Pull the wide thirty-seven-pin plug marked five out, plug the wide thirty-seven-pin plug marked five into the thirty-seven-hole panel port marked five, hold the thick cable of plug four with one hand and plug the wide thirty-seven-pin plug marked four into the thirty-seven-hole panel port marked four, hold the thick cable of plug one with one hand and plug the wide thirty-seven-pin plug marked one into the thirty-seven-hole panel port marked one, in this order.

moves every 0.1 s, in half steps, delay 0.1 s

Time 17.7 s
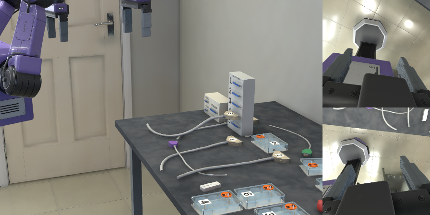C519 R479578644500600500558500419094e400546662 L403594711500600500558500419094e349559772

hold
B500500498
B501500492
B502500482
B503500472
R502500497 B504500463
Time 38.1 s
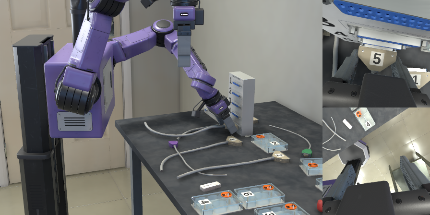C519 R512578545500600500497500400094e460546608 L562679699548586516532500405069e500597758

hold
hold
hold
hold
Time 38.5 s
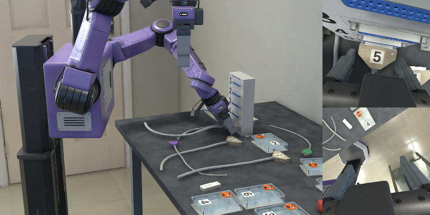C519 R512578545500600500497500400094e460546608 L561678699548586516532500405084e500597758

hold
hold
R500506500501494503500 L499500502
R502516501500486507500
R506532502500472512500
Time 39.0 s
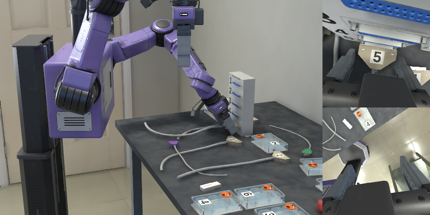C519 R512578545500600500497500400094e460546607 L561678699548586516532500405084e500597759

R511546502501458517500
R514562504503444521500
R515574507504430527500
R512588510508416531500e525508487
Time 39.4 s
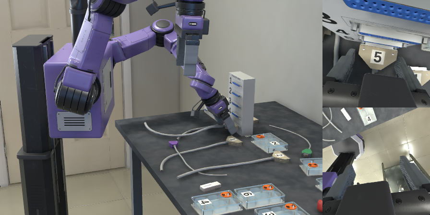C519 R513585546492600500518501402094e462547606 L561678699548587516532500405084e500597759

R515598514512402536500e529510488
R514608519517390540500e533512485 Le501506503
R515614524523378543500e532514480
R514620530530366545500e533516478
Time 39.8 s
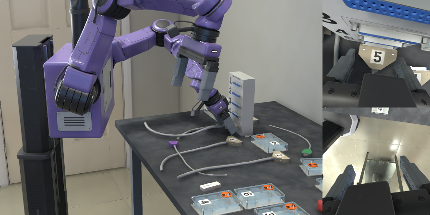C519 R516600547473596497563515424094e466548603 L561678699548586516532500405084e500597759

R512624536538354548500e532516475
R514626545546346551500e534518477
R514626552554338553500e533518474
R515624562559330557500e533520474
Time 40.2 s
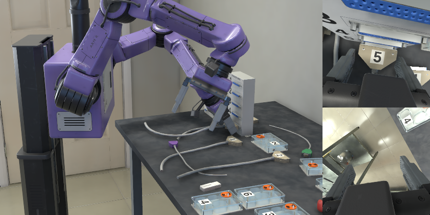C519 R518621553455588485589545496094e472551599 L561678699548587516532500405084e500598759

R518622573565324558500e533520474
R520618584569320559500e531522474
R521614597573318561500
R521606608573316561500
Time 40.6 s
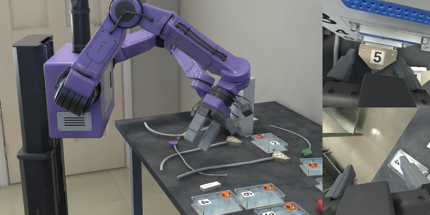C519 R522644566452580464516548586094e479555594 L561678699548587516532500405084e500598759

R520598622571316560500
R518586635569316556500
R515574647565318551500
R513558655561320546500
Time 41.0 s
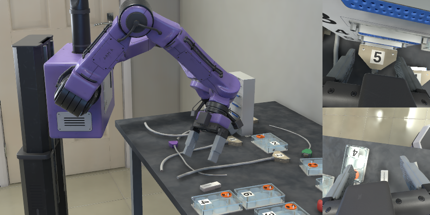C519 R525658583466582454427508568094e482558591 L561678699548587516532500405084e500598759

R507544661556324538500e519520467
R503528663550328529500e517520466
R497514662545336522500e515520465
R491500656538346515500e512520470
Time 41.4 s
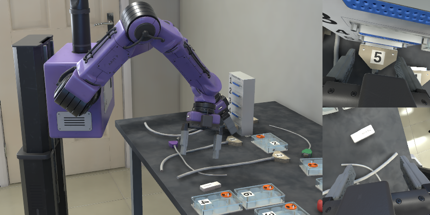C519 R527667609491592461407479471094e485562587 L561678699548587516532500405084e500598759

R486488648533356507500e510518473
R483478638529368499500e509516475
R480472625525382494500e508514477
R481468609521396492500e506514480
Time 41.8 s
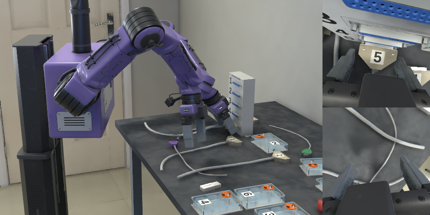C519 R525666634511598482464487408094e487565583 L561678699548587516532500405084e500598759

R480468591518412490500e505512482
R483470575514428490500e502510485
R485474557511446490500e503508488
R489482540507462493500e503506492
